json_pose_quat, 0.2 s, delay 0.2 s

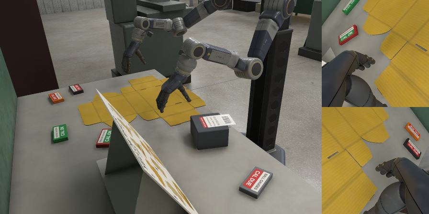R 606 -250 888, -17 -5 -98, 95 26 -18, 96, tips 15 -12 123, 21 106 124, 4 106 125, -13 107 122, -28 104 102. L 613 249 879, -17 4 -98, -95 25 17, 96, tips 15 12 123, 21 -106 124, 4 -106 125, -13 -107 122, -28 -104 102. Base. Camera 1036 1145 1380, -33 -82 -46, -91 40 -6
{"right": {"position": [0.606, -0.250, 0.888], "rotation": [0.055, -0.605, -0.791, 0.072], "gripper": 0.096, "thumb": [0.015, -0.012, 0.123], "index": [0.021, 0.106, 0.124], "middle": [0.004, 0.106, 0.125], "ring": [-0.013, 0.107, 0.122], "little": [-0.028, 0.104, 0.102]}, "left": {"position": [0.613, 0.249, 0.879], "rotation": [0.054, 0.608, -0.789, -0.069], "gripper": 0.096, "thumb": [0.015, 0.012, 0.123], "index": [0.021, -0.106, 0.124], "middle": [0.004, -0.106, 0.125], "ring": [-0.013, -0.107, 0.122], "little": [-0.028, -0.104, 0.102]}, "base": [0.000, 0.000, 0.000]}

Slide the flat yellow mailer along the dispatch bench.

{"right": {"position": [0.614, -0.249, 0.881], "rotation": [0.052, -0.605, -0.792, 0.069]}}
